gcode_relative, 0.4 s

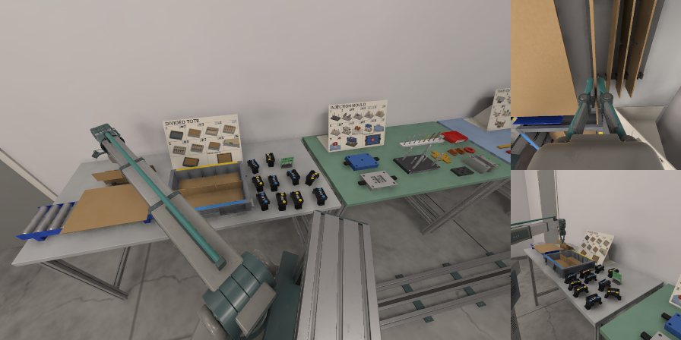R 822 -343 119, 0 0 -100, 50 -87 0, 2. Base. Camera -19 93 799, 23 -67 -70, -95 -32 0

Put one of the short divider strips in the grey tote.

G91 G1 X-87.4 Y-16.8 Z13.2 A0.5 B0.8 C-15.1 S0.0
